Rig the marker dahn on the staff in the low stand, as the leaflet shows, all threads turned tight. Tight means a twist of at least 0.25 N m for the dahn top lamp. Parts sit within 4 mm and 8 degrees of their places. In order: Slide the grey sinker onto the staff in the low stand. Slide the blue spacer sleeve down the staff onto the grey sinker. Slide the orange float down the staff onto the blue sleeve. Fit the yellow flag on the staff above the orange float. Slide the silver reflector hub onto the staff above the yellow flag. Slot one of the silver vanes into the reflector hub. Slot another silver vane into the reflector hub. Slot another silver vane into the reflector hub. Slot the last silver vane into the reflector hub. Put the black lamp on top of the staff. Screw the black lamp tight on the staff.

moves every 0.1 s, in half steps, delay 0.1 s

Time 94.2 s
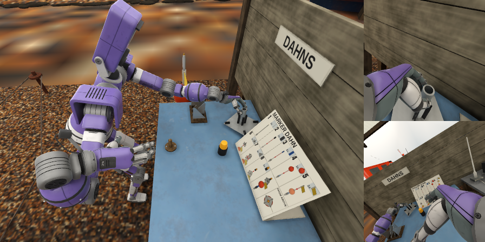C544 R460611342524547585596500473096t515488623i521606624m504606625r487607622e406660324 L591681460558561446432500427024t514474624i524435625m507436625r490459557e475660490

L493414508e510480523
L488404517
L472410536
L457420552
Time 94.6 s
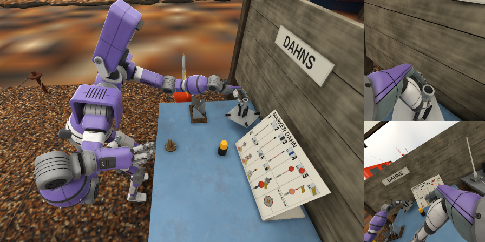C544 R460611342524547585596500473096t515488623i521606624m504606625r487607622e406660324 L588663463558561446432500427024t514474624i523435625m504437625r490458556e476658496

L448426564500498500500e487504572
L446432568
L444434569
L444438569500498500500
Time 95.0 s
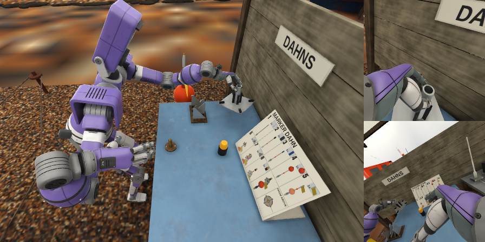C544 R460611342524547585596500473096t515488623i521606624m504606625r487607622e406660324 L578649476559561447433500426024t514475624i523435625m504437625r490458556e474658507

L445438571
L444440572
L441442574498498501500
L439446575e477484560
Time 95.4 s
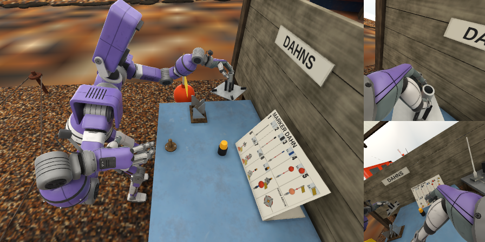C544 R460611342524547585596500473096t515488623i521606624m504606625r487607622e406660324 L565635492559561448434500425024t514475624i523435625m504437625r490458556e469657521

L440446577500498500500e475480561
L442446576500498500500
L441448574e469474558
L439450578500498500500e464472562
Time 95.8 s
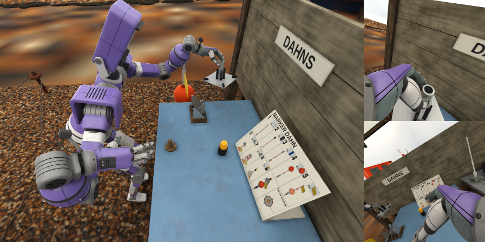C544 R460611342524547585596500473096t515488623i521606624m504606625r487607622e406660324 L552624508560561449435500424024t514475624i523435625m504437625r490458556e463653534

L439454578e463474555
L437456579501498502500e464478549
L437456577e463478545
L437458577500496500500e461480542
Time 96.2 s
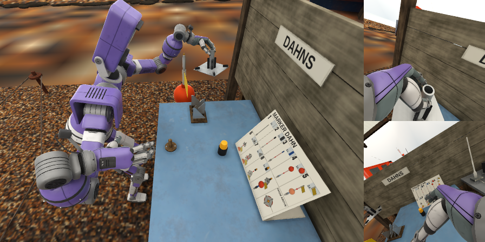C544 R460611342524547585596500473096t515488623i521606624m504606625r487607622e406660324 L541616523561562450436500423024t514475624i523435625m504437625r490458556e457649542

L437460579e458480541
L437464579
L435468581498498501500
L434470582
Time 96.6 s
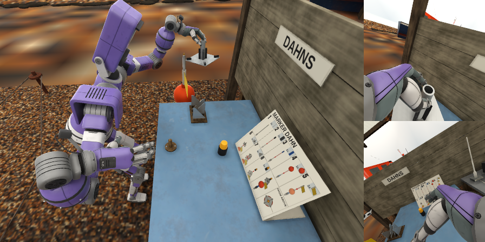C544 R460611342524547585596500473096t515488623i521606624m504606625r487607622e406660324 L526607542562561451438500422024t514475624i523435625m504437625r490458556e445645553

L434472582500498500500
L434474582500496500500
L434480582
L435484581501498502500
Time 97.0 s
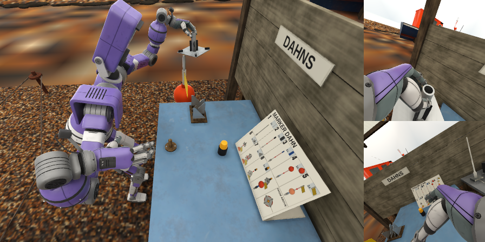C544 R460611342524547585596500473096t515488623i521606624m504606625r487607622e406660324 L512602559563561452439499420024t514475624i523435625m504437625r490458556e436642559

L441486574501498502500e450484523
L448488564500498500500e450484520
L462492546500498500500
L476494531
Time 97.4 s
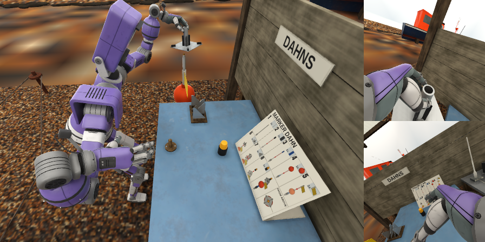C544 R460611342524547585596500473096t515488623i521606624m504606625r487607622e406660324 L501600573563561453440500420024t514475624i523435625m504437625r490458556e427639563

L489498516t505462484i497521492r500499500
hold
hold
hold
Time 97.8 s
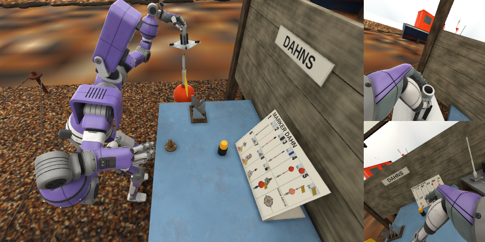C544 R460611342524547585596500473096t515488623i521606624m504606625r487607622e406660324 L499600575563562453441499420024t514475624i523435625m504437625r490457556e426638563

R500496500 L499494498
R497482500e500484500 L497478500e491480502
R497464500500500497500e500468500 L496460501500498497500e485462504
R497450500e500454497 L496446501e482448503
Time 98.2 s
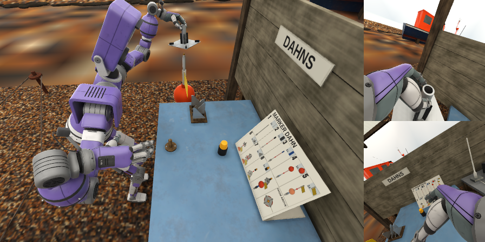C544 R460607342524547585596499473096t515488623i521606624m504606625r487607622e406656323 L499595575564561453441500419024t514475624i523435625m504437625r490457556e425634563

R497446500e501450494 L497444500e484442505
R497452500e500452497 L497448500e487446502
R499458498e498458501 L497454500499500498500e490454500
R500462500e495460504 L500460500e490458497
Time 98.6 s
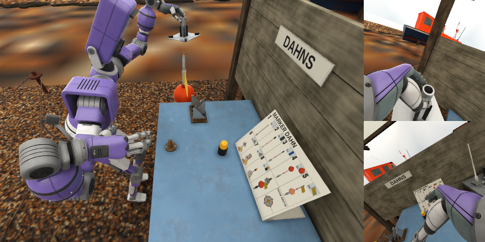C544 R459596342524547585596499473096t515488623i521606624m504606625r487607622e406646323 L498584575564561453441500419024t514475624i523435625m504437625r490457556e422623564

R500462500e494460502 L503462500e490456497
R503466500e494462505 L503466500501500502500t504462484e490458497
R504482499e492474509 L504486499e491474494
R506496501500500503500e495488506 L506500501500500503500
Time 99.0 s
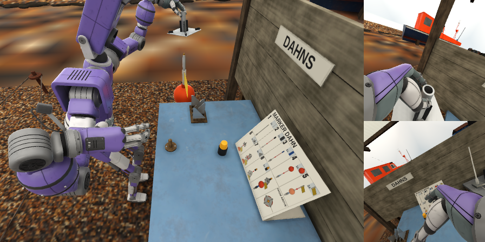C544 R460589342524547585596499473096t515488623i521606624m504606625r487607622e405638324 L499577575564561454441500419024t513474624i523435625m504437625r490457556e420615563

L504508499
R500502500
hold
hold
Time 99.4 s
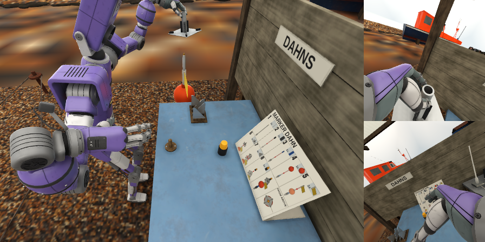C544 R460590342523547585596500473096t515488623i521606624m504606625r487607622e404638324 L500579575563562453441499419024t513474624i523435625m504437625r490457556e420615563

L498512501
L500530500503498500500
L502554499504496505500
L500572497504496505500
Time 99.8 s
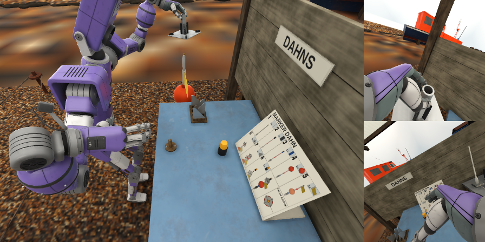C544 R460590342523547585596500473096t515488623i521606624m504606625r487607622e404638324 L500585575563563455442500418024t513474624i523435625m504437625r490457556e420620562

L499588498505494506500
L499592498505494506500
L499580498504496505500
L499570498502498503500
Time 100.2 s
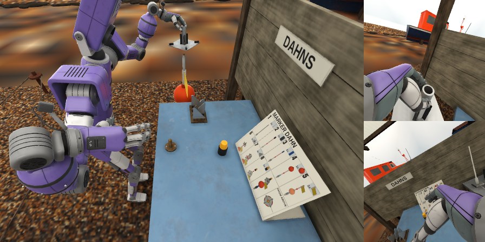C544 R460590342523547585596500473096t515488623i521606624m504606625r487607622e404638324 L500604575562567459445500416024t513474624i523435625m504437625r490457556e418635556

L500552500501498502500
L500534500
L500516500
L500504500
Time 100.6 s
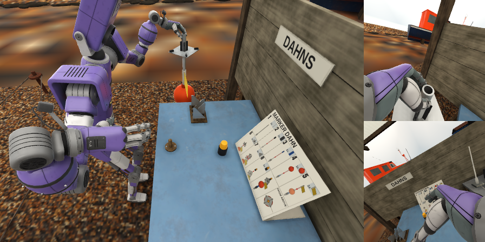C544 R460590342523547585596500473096t515488623i521606624m504606625r487607622e404638324 L500612575562567460446500416024t513474624i523435625m504437625r490457556e416641553

hold
hold
L499510498501500502500
L499520498
L499528498500500503500
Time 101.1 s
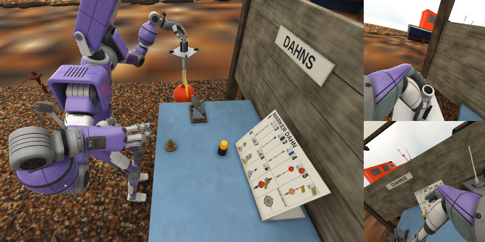C544 R460590342523547585596500473096t515488623i521606624m504606625r487607622e404638324 L500615575562568461446500416024t513474624i523435625m504437625r490457556e416642552

L500530500
L500530500
L500530500
L500530500
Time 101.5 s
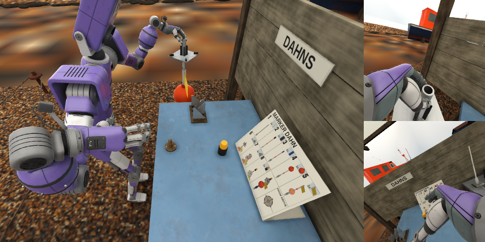C544 R460590342523547585596500473096t515488623i521606624m504606625r487607622e404638324 L500621575561568460446499416024t513474624i523435625m504436625r490457556e414646550

L499532498
L499536498
L500544500
L500562500
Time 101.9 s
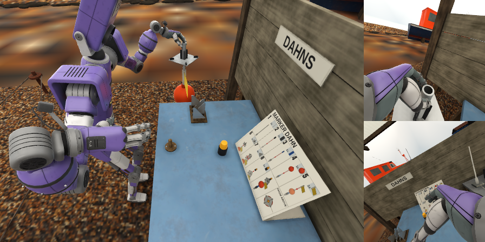C544 R460590342523547585596500473096t515488623i521606624m504606625r487607622e404638324 L500629574561568460446499416024t513474624i523435625m504436625r490457556e412651546

L500572500
L498570501
L498556501
L500540500
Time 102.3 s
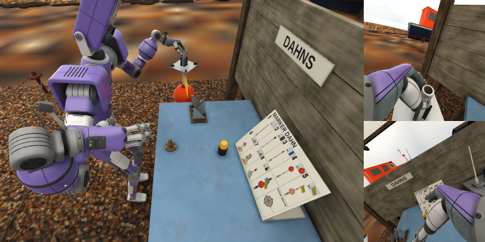C544 R460590342523547585596500473096t515488623i521606624m504606625r487607622e404638324 L499643575561568460446499416023t513474624i523435625m504436625r490457556e408658540

L499528498t506462484i497522491
L499522498
L500518500
L500512500i500521492m502519491
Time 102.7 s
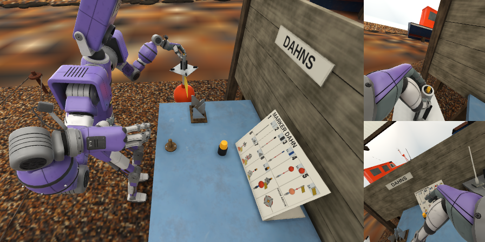C544 R460590342523547585596500473096t515488623i521606624m504606625r487607622e404638324 L499648575561568461446500416024t513474624i520435625m504437625r490457556e407660538

hold
hold
Li498521492m498516493
Lt503471490i498516494m498512495
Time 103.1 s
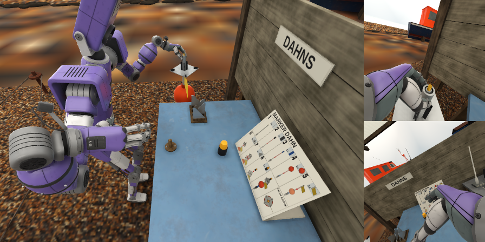C544 R460590342523547585596500473096t515488623i521606624m504606625r487607622e404638324 L499650575561569460446499416024t514475624i524436625m508436625r490457556e407661537

Lt501490498i499506499m499504499
Lt500501500i499500500m501500500
Lt500501500i500499500m501499500
L500500500t500501500i500498500m501499500
Lt501501500i500498500m500498500
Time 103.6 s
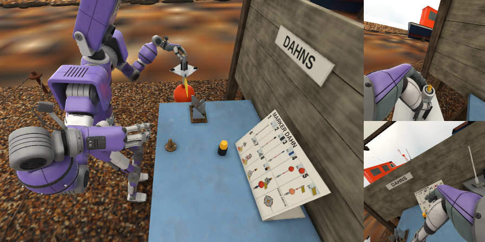C544 R460590342523547585596500473096t515488623i521606624m504606625r487607622e404638324 L499649575561568460446499416028t513477624i523434626m508435626r490457556e407661537

Lt501504499i500495499m500494499r500501501
Lt501508500i500490500m499487499r500501505
Lt501511500i500486500m499484500r500503506
Lm499489500r500502507
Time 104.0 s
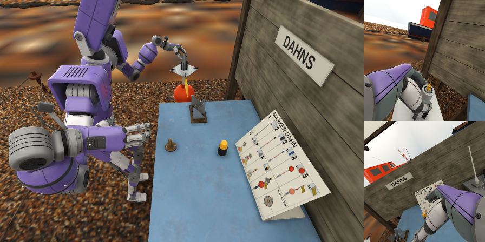C544 R460590342523547585596500473096t515488623i521606624m504606625r487607622e404638324 L499650574561568460446499416042t514483624i523426626m508425625r490458559e407661537

Lt501504500m499496500r500501505
hold
L498498501r500500502
L489488506
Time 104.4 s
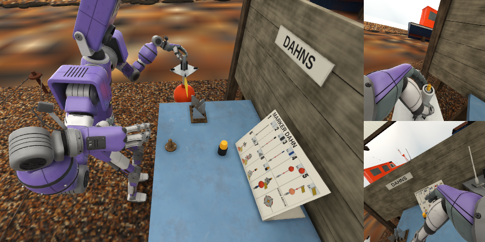C544 R460590342523547585596500473096t515488623i521606624m504606625r487607622e404638324 L499650574561568460446499416056t515489624i523418626m507418625r490460565e407661537

L480476513
L468462521
L458450527
L453442530
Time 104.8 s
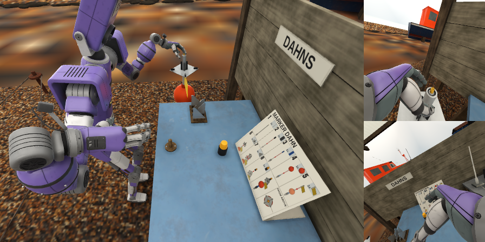C544 R460590342523547585596500473096t515488623i521606624m504606625r487607622e404638324 L495645577561568460446499416056t515489624i523418626m507418625r490460566e406659539

L454436529t500497500i500503500m500503500
L460420523501504502500t500491500i500508500m500508500
L472412513504508499500t500488500i500512500m500512500
L496418491509518498500t500489500i500512500m500512500
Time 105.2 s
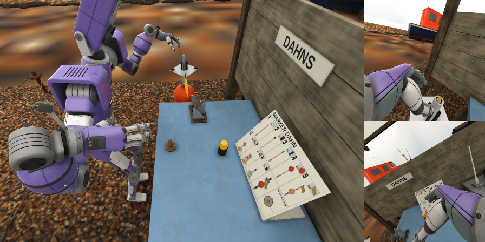C544 R460590342523547585596500473096t515488623i521606624m504606625r487607622e404638324 L485628583560569460445500417045t515484624i523423626m507423625r490460566e404649549

L518438467512528496500t500491500i500506500m500505500
L531454452515534494500t500497500i500505500m500505500
L535460449515534494500t500497500
L537466445515534494500t500498499i500503499
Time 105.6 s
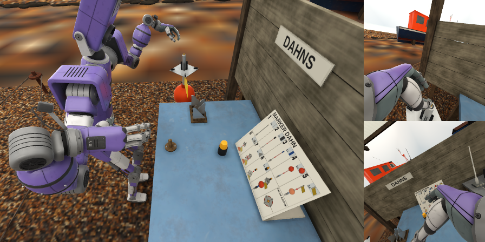C544 R460590342523547585596500473096t515488623i521606624m504606625r487607622e404638324 L488617577555571456432508427027t515474624i523432626m507432625r490460566e407644553

L534472442515534494500t501490497i500506498m499505498r500500498
L534478435515534494500t500499500i501500500m499500500r500500501
L534482432515534494500r500500501
L533490428515534494500i500497501m500498501r500500501
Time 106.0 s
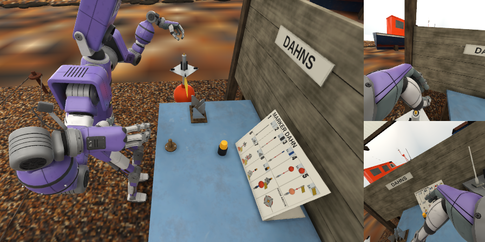C544 R460590342523547585596500473096t515488623i521606624m504606625r487607622e404638324 L496610563545575451415519451018t516469623i524437625m506436625r490460566e412638556

L531496422516536495500
L532500416516536495500
L532504416514534495500e531496494
L532508416514534495500e534500492
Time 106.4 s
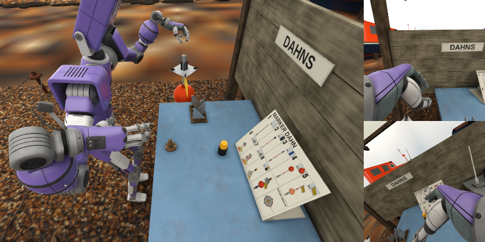C544 R460590342523547585596500473096t515488623i521606624m504606625r487607622e404638324 L502610546535579450406527477022t515472624i524435625m506434625r490460566e417636556

L529510416514534495500
L527514412514534495500
L525518414514534495500
L523526413514534495500
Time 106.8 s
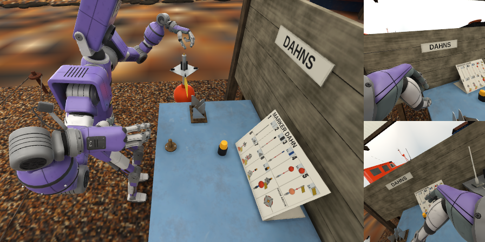C544 R460590342523547585596500473096t515488623i521606624m504606625r487607622e405638324 L508613527525584451405531504022t515472624i524435625m506434625r490460566e424635554

L521530412514534495500
L520536410514534495500
L517540410514534495500
L515546409514534495500
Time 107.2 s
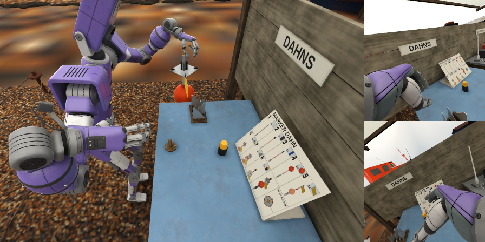C544 R460590342523547585596500473096t515488623i521606624m504606625r487607622e405638324 L512620509516588455411532531022t515472624i524435625m506434625r490460566e432637549

L515550409514536495500
L513556408514536495500
L512558409514534495500e537526452
L510560413514534495500
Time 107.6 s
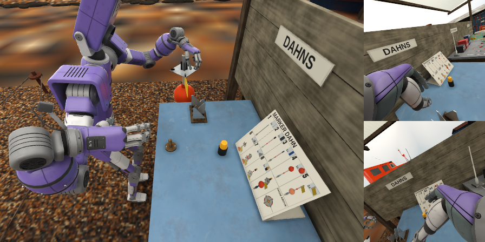C544 R460590342523547585596500473096t515488623i521606624m504606625r487607622e405638324 L514629492509591461421531554022t515472624i524435625m506434625r490460566e438640543

L510560423512534496500
L510562430512536496500
L511562442514534495500
L510564453514534495500
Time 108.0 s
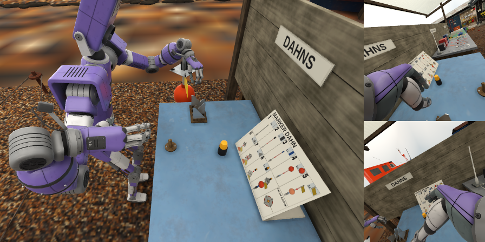C544 R460590342523547585596500473096t515488623i521606624m504606625r487607622e404638324 L516644473502595469442526577022t515472624i524435625m506434625r490460566e447645531

L510564463514534495500
L511568472514536495500
L512568483515534494500
L511570494515534494500
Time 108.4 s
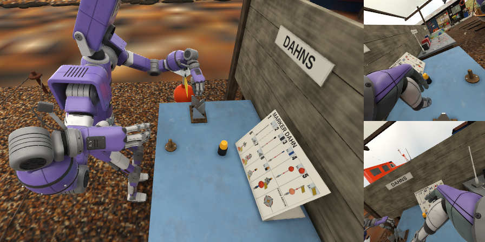C544 R460590342523547585596500473096t515488623i521606624m504606625r487607622e404638324 L519658466499598479464519591022t515472624i524435625m506434625r490460566e452645525

L510572503514534495500
L510566510514532495500
L510556513511526494500
L507542510509520496500
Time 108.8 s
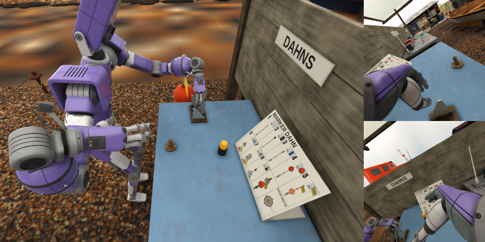C544 R460590342523547585596500473096t515488623i521606624m504606625r487607622e404638324 L521671467499599488485512598022t515472624i524435625m506434625r490460566e455645521

L504528505506514498500
L502514503
hold
hold
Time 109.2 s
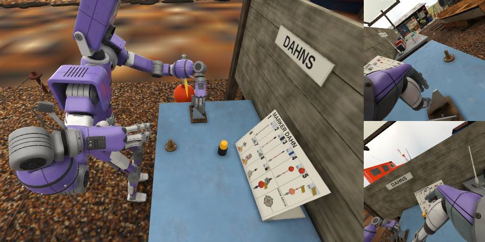C544 R460590342523547585596500473096t515488623i521606624m504606625r487607622e404638324 L522678469500600492496508600022t515472624i524435625m506434625r490460566e456644519

hold
L502510499
L502524496502500499500
L504538495
L504546495
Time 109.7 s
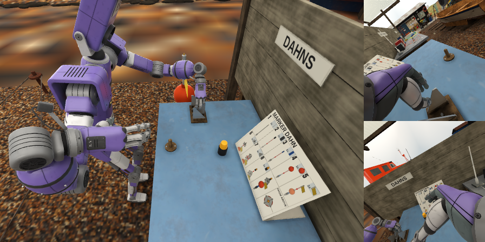C544 R460590342523547585596500473096t515488623i521606624m504606625r487607622e404638324 L522681468500600493496507600022t515472624i524435625m506434625r490460566e456645518

L502550496499500498500
L502544496
L500534497
L500526497
